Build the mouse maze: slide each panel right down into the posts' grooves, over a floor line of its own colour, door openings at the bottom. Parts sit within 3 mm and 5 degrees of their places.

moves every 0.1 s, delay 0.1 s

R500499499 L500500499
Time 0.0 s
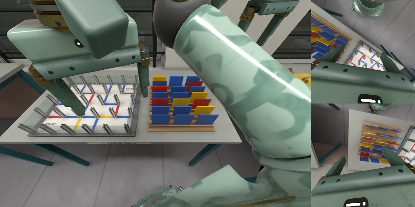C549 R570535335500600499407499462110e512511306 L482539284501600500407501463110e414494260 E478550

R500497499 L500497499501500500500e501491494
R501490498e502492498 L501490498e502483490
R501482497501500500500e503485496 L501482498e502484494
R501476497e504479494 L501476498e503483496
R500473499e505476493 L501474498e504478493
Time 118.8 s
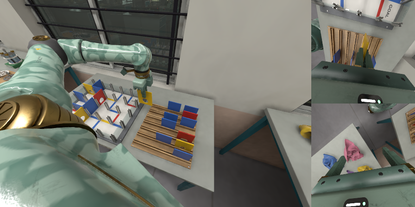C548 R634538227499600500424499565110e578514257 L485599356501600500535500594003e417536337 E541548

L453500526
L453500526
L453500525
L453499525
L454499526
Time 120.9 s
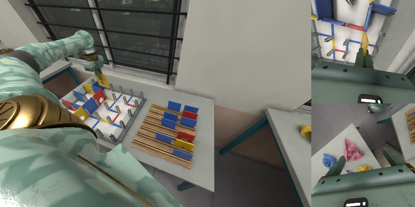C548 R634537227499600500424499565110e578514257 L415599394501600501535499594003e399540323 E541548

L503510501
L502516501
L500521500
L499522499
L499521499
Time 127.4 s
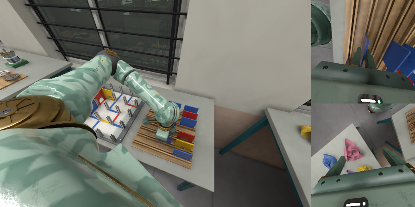C548 R634537227499600500424499565110e578514257 L513633309500600500535500594014e457549346 E541548

hold
L500499499500500500486
hold
hold
hold
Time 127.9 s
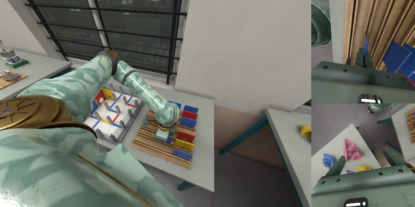C548 R634537227499600500424499565110e578514257 L513633310500600500535500594003e457549346 E541548

L499498500
L499493500
L500486500
L500475500
L500466500
L500459500
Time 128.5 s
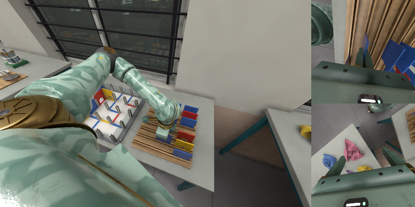C548 R634537227499600500424499565110e578514257 L512627310500600500535500594003e456545347 E541548

L499456500
L496458503
L491464507
L483472513
L475480519
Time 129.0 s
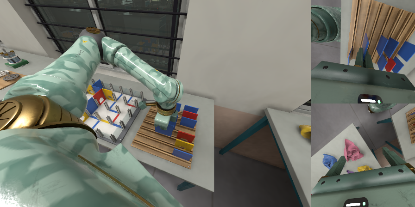C548 R634537227499600500424499565110e577514257 L510603312501600500535500594003e446530346 E541548

L466489525
L459496528
L456500528
L455501527501500500500
L454500526
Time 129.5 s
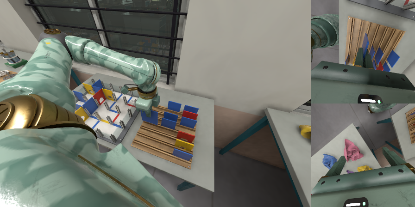C548 R634537227499600500424499565110e578514257 L490599326501600499535500594003e416535336 E541548

L454500525
L453500523
L452500522
L451500521e469518461
L451500519
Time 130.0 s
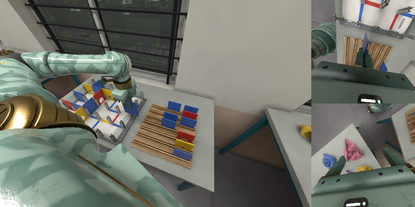C548 R634537227499600500424499565110e578514257 L468599337502600500535500594003e396541320 E541548

L450501517
L449501516
L449500515e485513467
L448500514e489514470
L448500512e491514471
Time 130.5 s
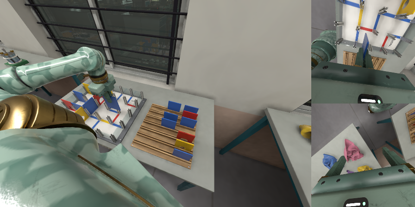C548 R634537227499600500424499565110e578514257 L441599346502600500535499594003e384549300 E541548

L447500510e493510474
L446500508e495509477
L447500507e497510481
L454500506e498508485
L462500504e499505490
